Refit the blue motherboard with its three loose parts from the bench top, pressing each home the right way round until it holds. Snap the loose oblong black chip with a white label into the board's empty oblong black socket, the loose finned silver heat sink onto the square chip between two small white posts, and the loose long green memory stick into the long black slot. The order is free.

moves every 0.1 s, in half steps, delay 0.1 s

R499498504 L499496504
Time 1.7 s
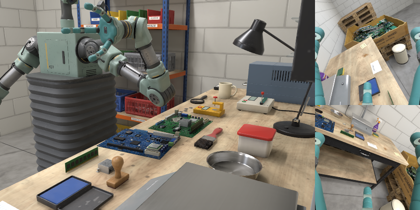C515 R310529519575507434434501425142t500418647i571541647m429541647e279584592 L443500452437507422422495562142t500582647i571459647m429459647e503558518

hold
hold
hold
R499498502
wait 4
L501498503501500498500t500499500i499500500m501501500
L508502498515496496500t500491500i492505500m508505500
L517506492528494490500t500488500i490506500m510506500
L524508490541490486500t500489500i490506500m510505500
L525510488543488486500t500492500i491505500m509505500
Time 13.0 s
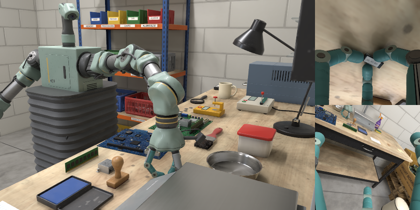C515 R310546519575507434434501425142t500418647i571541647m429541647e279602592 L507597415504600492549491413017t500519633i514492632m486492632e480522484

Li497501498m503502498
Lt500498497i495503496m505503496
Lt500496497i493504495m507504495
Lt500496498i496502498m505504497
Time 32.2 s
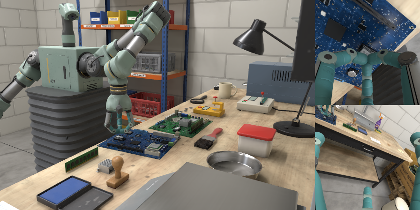C515 R310546519575507434434501425142t500418647i571541647m429541647e278602592 L465588482500600500422500438000t500507632i507497632m495496633e497483525

L499492502t500477477
Li471516464
Lt500479479i472515467m527516465
L499502504500502500500t500482483i476512473m524514472
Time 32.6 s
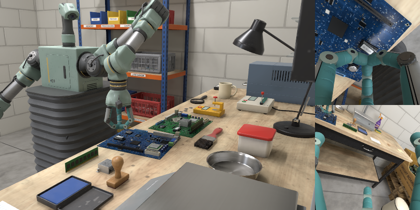C515 R310546519575507434434501425142t500418647i571541647m429541647e279602592 L465585482500600500422500437000t500505631i506497631m496497632e496481526

L499522504500516500500t500486487i479510479m521511478
L499546504500528500500t500490490i483507484m516509483
L499548504500526500500t500494494i488504490m512506489
L501534503500512500500t500498497i493501495m507502494
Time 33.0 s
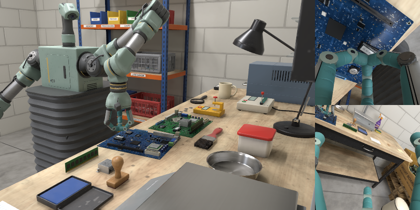C515 R310546519575507434434501425142t500418647i571541647m429541647e279602592 L465588482500600500418500443000t500506631i506497631m496497632e496483524

L501514503499490502500t500502500i499498499m501499499
L501504503499474502500t500502500i499498500m500499499
L499500502498474499500i499498500
hold
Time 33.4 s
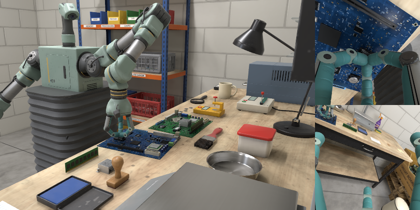C515 R310546519575507434434501425142t500418647i571541647m429541647e279602592 L465593482500600500418500443000t500508631i507496631m495496631e497485522

L500502500500494500500t500490493i487506490m513507489
L502504501t500481484i477512475m523513474
L501510503t500477478i473515466m528516464
L501516503t500478480m528516466
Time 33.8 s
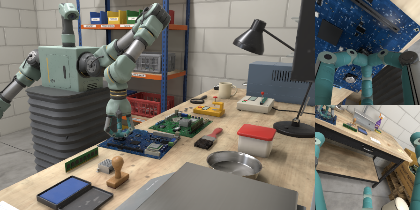C515 R310546519575507434434501425142t500418647i571541647m429541647e279602592 L465593482500600500422500438000t500506630i506497630m495496630e497486521

L501524503t500500503i499500503m501501503
L501530503t500500503
L501532503
L501530503
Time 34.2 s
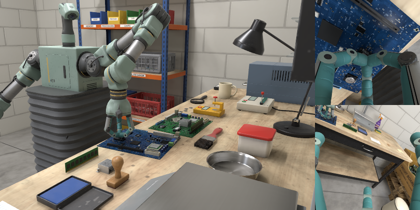C515 R310546520575507434434501425142t500418647i571541647m429541647e279602592 L465593482500600499422500438000t500506630i507496630m495496630e497486521

L502518504t500499502
L502504504t500501502i500500502m499501502
L502488504t500493495i489506492m510508491
L502472504t500484486i478513478m521514477
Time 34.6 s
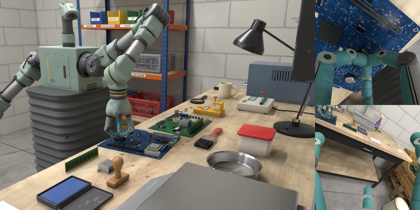C515 R310546519575507434434501425142t500418647i571541647m429541647e279602592 L465593482500600499422500438000t500506631i507496631m495495631e497486521

L501454506t500478478i472516466m527517464
L499444504t500478479m527517465
L499458504i473515467
L499476502t500478479
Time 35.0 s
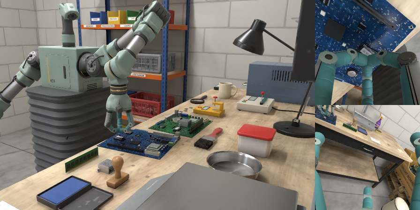C515 R310546519575507434434501425142t500418647i571541647m429541647e279602592 L465588482500600500422500438000t500505631i506497631m495496631e497482525

Li472515466
hold
L501498503i473515466m527516465
Lt500481482i475513471m524514470
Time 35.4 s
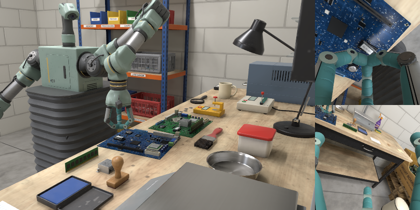C515 R310546519575507434434501425142t500418647i571541647m429541647e279602592 L465585482500600500422500438000t500505631i506497631m495496631e496481526

Lt500485486i479511478m521512477
Lt500488489i483509483m517510482
L499498504t500492492i487506488m513507487
Lt500496496i492503493m508504493
Lt500500499i497499498m503500497
Lt500503501i500497501m499498500
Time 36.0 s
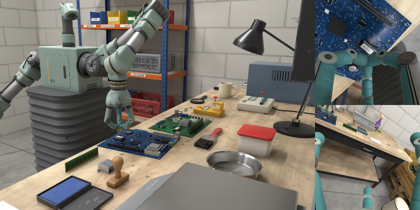C515 R310546519575507434434501425142t500418647i571541647m429541647e279602592 L465585482500600500422500438000t500506630i506497630m495496631e496481527

hold
Li500498500
L502500501500504500500t500501500i501498500m499499500
L506506499498514499500t500508501i507495501m493495501
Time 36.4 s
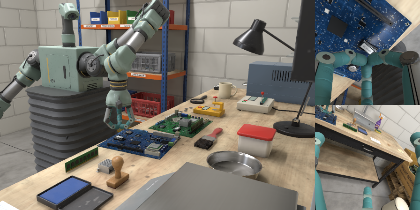C515 R310546519575507434434501425142t500418647i571541647m429541647e279602592 L465585482500600500422500438002t500509631i507494631m493494632e497481527

L507512497500524500500t500515501i514492501m486491501
L509516497500530500500t500516501i514492501m485492501
L509516497500528500500t500510500i510495501m490495500
L509514497498526499500t500504500i504498501m496499500
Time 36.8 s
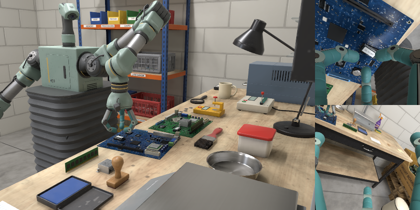C515 R310546519575507434434501425142t500418647i571541647m429541647e279602592 L466588481500600500414500449032t500524633i520486632m480486633e497483526

L506514499498518499500i501500500
L503516499500512500500i500501500m500501500
L501518503500504500500t500499500
L501518503i500501500m500501500
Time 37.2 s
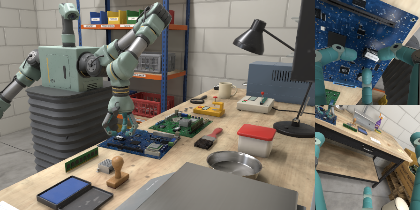C515 R310546519575507434434501425142t500418647i571541647m429541647e279602592 L467591480500600500409500458037t500526633i522486633m478486632e498485524

L501516503
L499514502
L499510502i499501500m501501500
hold
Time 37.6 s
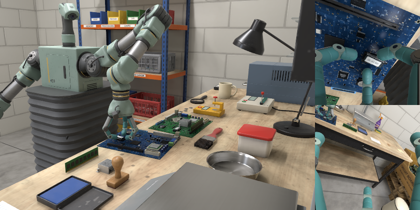C515 R310546519575507434434501425142t500418647i571541647m429541647e279602592 L467594480500600500409500458036t500525632i522486633m478487632e499487522

L501500503
hold
hold
Lt500492500i493504500m507504500
Lt500499500i499501500m501501500
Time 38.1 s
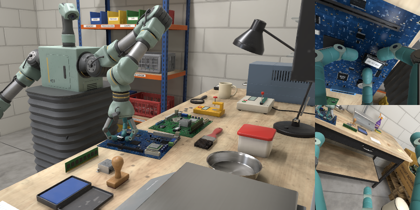C515 R310546519575507434434501425142t500418647i571541647m429541647e279602592 L467595480500600500409500458034t500525633i521487632m479487632e499487522

Lt500498499i496503498m504503498
Lt500497500i496503500m504503500
Lt500496500
Lt500496501i497502501m503502501
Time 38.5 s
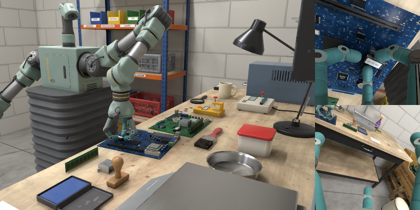C515 R310546519575507434434501425142t500418647i571541647m429541647e279602592 L467595480500600500409500458022t500520632i516491632m484491632e499487522

Lt500496500i497501500m503501500
Lt500499500i499500500m501500500
Lt500500499i497501498m503502498
Lt500498497i495503496m506504496
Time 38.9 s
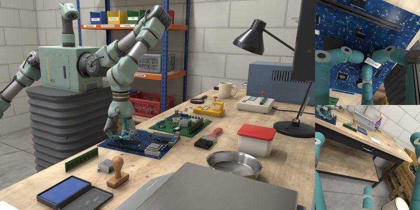C515 R310546519575507434434501425142t500418647i571541647m429541647e279602592 L467595480500600500409500458017t500517633i513492633m486491633e499487522

Lt500496497i494504496m507505495
hold
Lt500494497m505506496
Lt500496498i499500500m502505498
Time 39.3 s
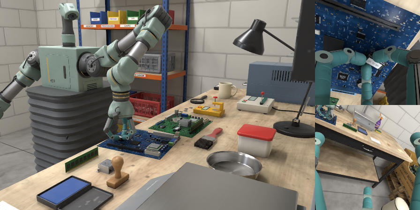C515 R310546519575507434434501425142t500418647i571541647m429541647e279602592 L467595480500600500409500458013t500518632i510495630m488491632e499487522

Lm502506498
hold
hold
hold
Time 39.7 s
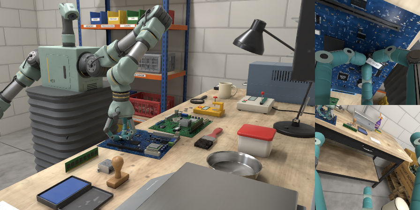C515 R310546519575507434434501425142t500418647i571541647m429541647e279602592 L467595480500600500409500458013t500518632i510494630m488491632e499487522

L499496504
L499494504498498499500
L501494506498486499500i499501500m503507497
L501496506500472500500t500495497
L501496506500460500500m503507496
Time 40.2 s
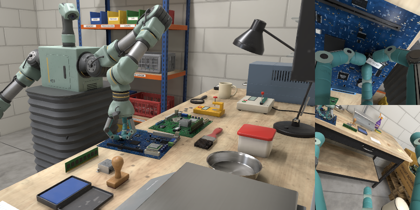C515 R310546519575507434434501425142t500418647i571541647m429541647e279602592 L467594481501600499410500456013t500518632i509494630m487491632e498487522

L501498506500458500500i499501499
L501498506500470500500m504508496
Lt500494497
hold
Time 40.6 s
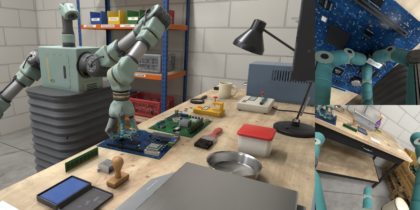C515 R310546519575507434434501425142t500418647i571541647m429541647e279602592 L468594481501600499422500437013t500518633i509494630m487492633e499487522

Lm504508495
L499496502t500494496
hold
L499496502500504500500
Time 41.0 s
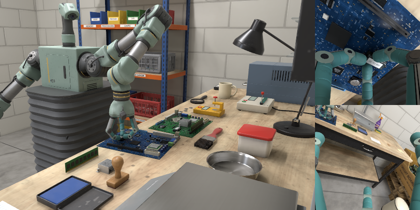C515 R310546519575507434434501425142t500418647i571541647m429541647e279602592 L468594481501600500423500436013t500518633i509494630m487492633e499487522

L500498500500506500500m505509494
hold
L499500502
hold
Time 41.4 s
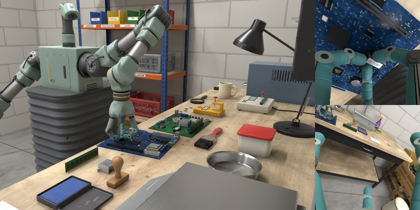C515 R310546519575507434434501425142t500418647i571541647m429541647e279602592 L468594481500600500422500438013t500518633i509495630m487492633e499487522

L499500504
hold
L501500503
hold
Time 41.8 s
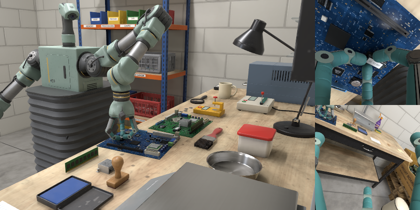C515 R310546519575507434434501425142t500418647i571541647m429541647e279602592 L468595481500600500422500438013t500518633i509495630m487492632e499487522

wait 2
L502500501
L502502501
hold
L501502503i500500501
L501500503
hold
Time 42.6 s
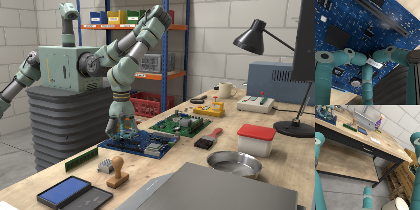C515 R310546519575507434434501425142t500418647i571541647m429541647e279602592 L468595481500600500422500438013t500518632i509495630m487492632e499487522

hold
Lt500497499m503504498
L501498503t500500499m501500500
L501496503t500502500i501499500m499499500
L501494503t500503500i503498500m497498500
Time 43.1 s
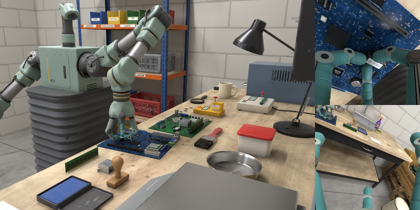C515 R310546519575507434434501425142t500418647i571541647m429541647e279602592 L468595481500600500422500438014t500518632i509494631m487492632e499487522

L501488503t500504500i504498500m496498500
L498482503t500502500i507496500m496498500
L487476506500504500500i506497501
L477476506500508500500m498499500
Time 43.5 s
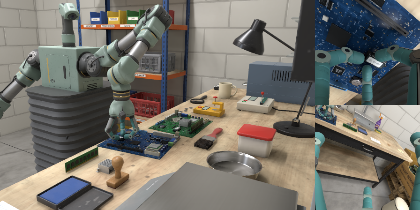C515 R310546519575507434434501425142t500418647i571541647m429541647e279602592 L468594481500600500422500438020t500522632i512493631m484490632e499486523

L478482507i503499501
hold
hold
hold
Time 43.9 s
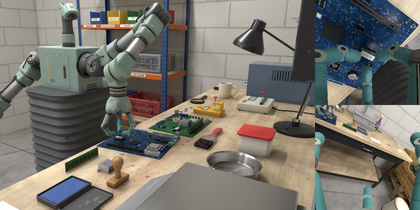C515 R310546519575507434434501425142t500418647i571541647m429541647e279602592 L464591482500600500419500441026t500522632i518490632m482489632e498485523

L501498503t500495501i497501501m503502501
L499500502i496502501m503503501
L499500502t500495500i496502500m504503500
L499500502t500496500i495503500m505503500
Lt500496500i495503500m505503500
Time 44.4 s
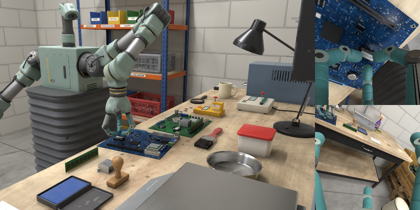C515 R310546519575507434434501425142t500418647i571541647m429541647e279602592 L464591482500600500420500441019t500517633i515491633m485491633e498485523

L501500503t500496500i495503500m505503500
L501502503t500496500i495503500m505503500
L501504503t500495500i495503500m505503500
L499508502t500495500i495503500m505503500
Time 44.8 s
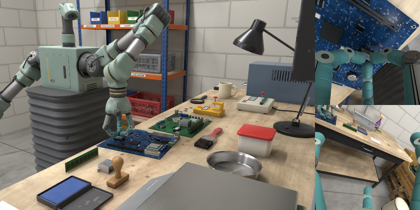C515 R310546519575507434434501425142t500418647i571541647m429541647e279602592 L464592482500600500420500441007t500512633i510495633m490494633e498485522

L499510502t500495500i495503500m505503500
L499514502i498501499m502501499
L501520503t500497498i495502497m505502497
L501528503t500488490i483509485m517509485e499516480
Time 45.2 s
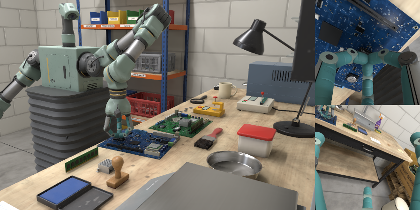C515 R310546519575507434434501425142t500418647i571541647m429541647e279602592 L464593481501600500420500441000t500508634i507496634m493496634e498486521

L501534503t500480482i474515471m526515471e498518477
L502532504t500476477i470518462m529518463
L501526503t500477479i470517464m529517465
L501514503i470517465m529517466
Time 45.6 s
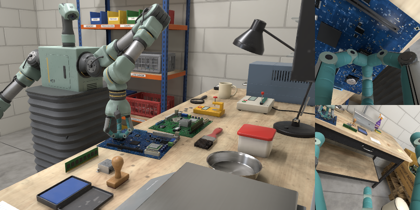C515 R310546520575507434434501425142t500418647i571541647m429541647e279602592 L464594481501600499420500441000t500506630i506497630m495497630e497487520

L501498503t500478480
L502484504m529517465
L501468503t500478479
L499452504t500477478i471517463m529517463
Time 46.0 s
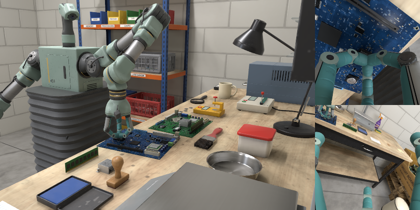C515 R310546519575507434434501425142t500418647i571541647m429541647e278602592 L464593481501600500420500441000t500506631i505497632m495497632e497486521

L498444506
L498456506i471516462
hold
hold
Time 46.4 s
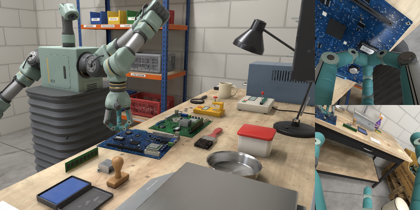C515 R310546519575507434434501425142t500418647i571541647m429541647e278602592 L464586482500600500420500441000t500506632i505497632m495497632e496482526

hold
Lt500480481i473515468m527515468
Lt500483484i476512474m523512474
Lt500487488i480510480m519510480
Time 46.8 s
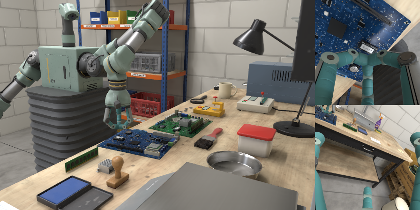C515 R310546519575507434434501425142t500418647i571541647m429541647e278602592 L464585482500600500420500441000t500506632i505497632m495497632e496481526

Lt500493493i487506488m513506488
Lt500505505i499499504m501499504
Lt500535519i531480520m469480520
Lt500565517i556465518m443465518
Lt500559509i555467508m440465507
Lt500537498i537478497m464479497
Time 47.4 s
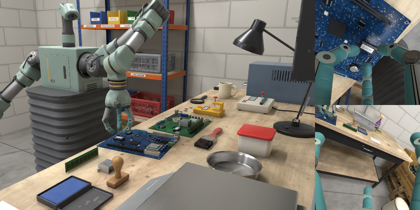C515 R310546519575507434434501425142t500418647i571541647m429541647e278602592 L464585482500600500420500441033t500527646i520488647m480488647e496481526

Lt500520495i520489494m482490494
Lt500510497i510495496
Lt500506498
L501486498496500499500t500488499i494504499m505504499
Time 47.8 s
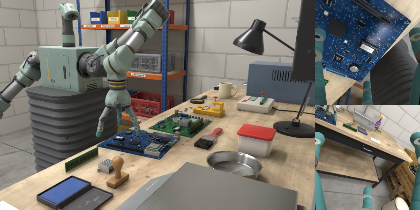C515 R310546519575507434434501425142t500418647i571541647m429541647e278602592 L464585482500600500420500441142t500582647i570458648m430459647e496481526

L500468493492498497500t500488500i490507500m510506500
L499454483483496493500t500489499
L498454470473492489500t500492499i492505499m509506499
L497462457465490488500t500493499i492505499m509506499e496486514
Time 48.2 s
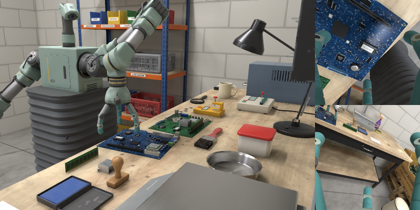C515 R310546519575507434434501425142t500418647i571541647m429541647e278602592 L465581480502600496420499440126t500571647i562464647m438464647e495479529

L497470447461488490500t500495500i491505499m509506499e502498504
L498476431460486492500t500495500i490506500m510506500
L499482415462484496500t500494500i489506500m511506500
L500488399468482500500t500493500i489506500m511506500
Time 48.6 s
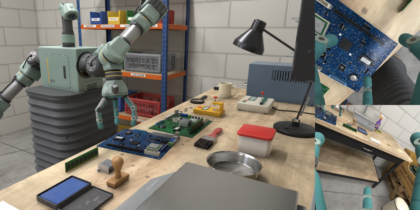C515 R310546519575507434434501425142t500418647i571541647m429541647e279602592 L464576471509596475424490436104t500563646i551470646m449471646e495477530

L501490387479480505500t500492500i490506500m511506500
L503496381489480509500t500492500i496503500m505503500
L502502379497478512500t500492500i496503500m504503500
L502508386508480513500t500492500i496502500
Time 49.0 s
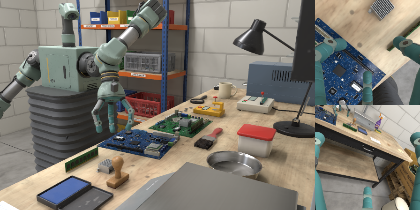C515 R310546519575507434434501425142t500418647i571541647m429541647e279602592 L465574451511592463432480430080t500553646i540477647m461478646e494482521

L503512398522482514500t500496500i494503499m506503499
L502516417532486514500t500482497i476514493m525514493
L502522436536488515500t500497500i498501500m502501500
L500528454539488514500t500499501i506497502m494496502
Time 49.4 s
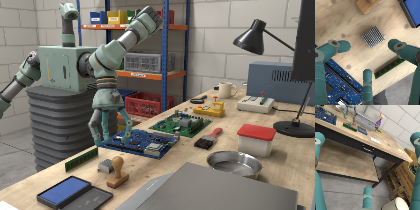C515 R310546519575507434434501425142t500418647i571541647m429541647e279602592 L465577433508596474442483420059t500543646i531482645m470483645e489490506

L500534468539490514500
L499532483532492510500
Li502499500
hold
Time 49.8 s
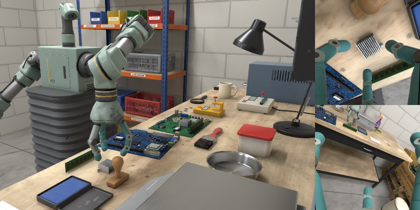C515 R310546519575507434434501425142t500418647i571541647m429541647e279602592 L465583426501600497448498414066t500542647i536480647m465479647e481499493

Lm499500500
hold
hold
L498506499
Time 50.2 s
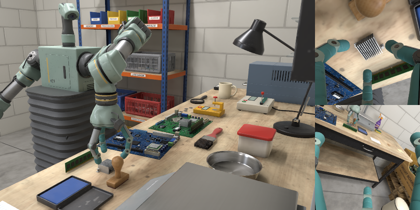C515 R310546519575507434434501425142t500418647i571541647m429541647e279602592 L465584426500600500449500414067t500542647i536479647m464479647e479500491

L497514498
L497524498
L499530502
L501528503
